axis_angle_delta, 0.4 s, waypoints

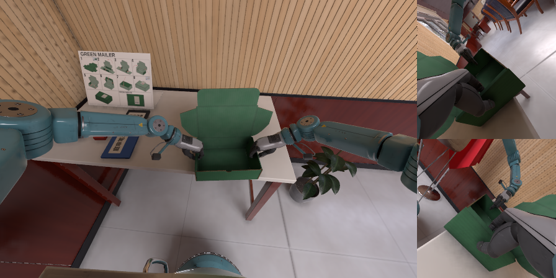R 521 -170 833, 8 28 -95, -11 96 27, 5, tips 16 33 123, 17 58 124, 6 46 61. L 502 72 830, 8 -11 -99, -8 99 -11, 0, tips 15 -38 123, 16 -55 124, 7 -46 61. Base. Head 3 49. Camera 144 5 1357, 66 3 -75, 5 -100 0

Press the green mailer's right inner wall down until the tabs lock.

right position: 0.0 -0.1 -1.4; rotation: -0.99 0.01 -0.11 8.1; gripper: 0.0; thumb: 0.1 1.3 -0.4; index: 0.1 -0.9 -0.3; middle: 0.0 -0.1 0.1
left position: -0.1 0.0 -0.9; rotation: 0.31 0.86 -0.41 0.4; thumb: 0.5 -3.6 -2.0; index: 0.8 3.4 -2.1; middle: 0.0 0.1 0.1
base: 0.0 0.0 0.0
head: 0.0 -0.1
